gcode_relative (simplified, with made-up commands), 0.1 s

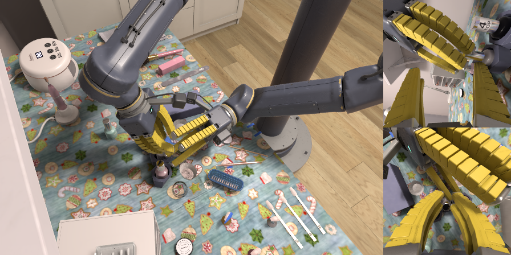R 737 -77 74, -20 34 -92, 86 51 0, 16. L 758 -42 98, 97 -22 2, -4 -26 -97, 105. Camera 976 173 646, -45 -34 -83, -61 79 2

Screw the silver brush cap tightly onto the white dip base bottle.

T1 G91 G1 X1.0 Y1.0 Z0.0 A0.0 B0.0 C-4.0 S10.3
T2 G91 G1 X0.0 Y0.0 Z0.0 A0.0 B0.0 C0.0 S108.1
